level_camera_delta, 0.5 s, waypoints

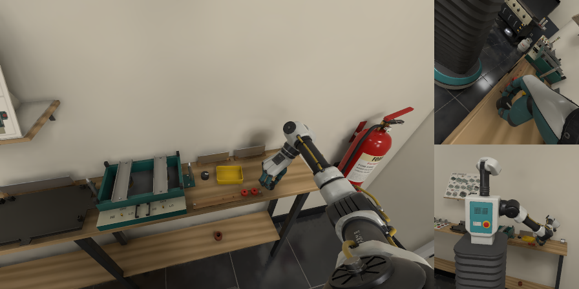R 219 619 479, 0 100 -1, -90 0 -43, 25, tips 15 27 124, 23 67 125, 4 68 125, -9 41 58, -21 41 52. Base. Head -28 40. Camera 662, 0 65 76, 100 0 0

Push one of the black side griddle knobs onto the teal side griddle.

R390442503500509501485t505546475i497474490m501476489r499503498l500500500 B500500500
